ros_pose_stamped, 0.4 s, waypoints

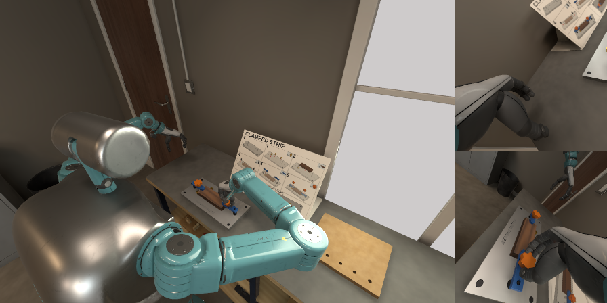R 449 -75 75, 0 0 -100, 34 94 0, 29, tips 13 24 124, 24 68 125, 6 68 125. L 567 355 150, 0 0 -100, -90 44 0, 69, tips 15 -5 125, 24 -88 126, 7 -88 126. Base. Camera -19 -474 760, 64 52 -56, 58 -81 -7
right_pose: {position: {x: 0.4492, y: -0.0752, z: 0.0752}, orientation: {x: -0.175, y: -0.985, z: 0.002, w: 0.000}}
right_gripper: {position: 0.0292}
right_thumb: {thumb_x: 0.0135, thumb_y: 0.0238, thumb_z: 0.1240}
right_index: {index_x: 0.0242, index_y: 0.0678, index_z: 0.1247}
right_middle: {middle_x: 0.0063, middle_y: 0.0683, middle_z: 0.1250}
left_pose: {position: {x: 0.5668, y: 0.3553, z: 0.1505}, orientation: {x: 0.528, y: -0.849, z: -0.001, w: 0.002}}
left_gripper: {position: 0.0686}
left_thumb: {thumb_x: 0.0152, thumb_y: -0.0047, thumb_z: 0.1247}
left_index: {index_x: 0.0238, index_y: -0.0883, index_z: 0.1258}
left_middle: {middle_x: 0.0067, middle_y: -0.0882, middle_z: 0.1256}
base: {forward: 0.0000, left: 0.0000, turn_left: 0.000}

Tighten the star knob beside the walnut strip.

right_pose: {position: {x: 0.4509, y: -0.0752, z: 0.0753}, orientation: {x: -0.501, y: -0.866, z: 0.001, w: -0.002}}
right_gripper: {position: 0.0139}
right_thumb: {thumb_x: 0.0197, thumb_y: 0.0543, thumb_z: 0.1134}
right_index: {index_x: 0.0217, index_y: 0.0547, index_z: 0.1208}
right_middle: {middle_x: 0.0055, middle_y: 0.0528, middle_z: 0.1190}
left_pose: {position: {x: 0.5673, y: 0.3553, z: 0.1501}, orientation: {x: 0.528, y: -0.849, z: -0.002, w: 0.002}}
left_gripper: {position: 0.0685}
left_thumb: {thumb_x: 0.0150, thumb_y: -0.0051, thumb_z: 0.1247}
left_index: {index_x: 0.0238, index_y: -0.0885, index_z: 0.1258}
left_middle: {middle_x: 0.0067, middle_y: -0.0884, middle_z: 0.1257}
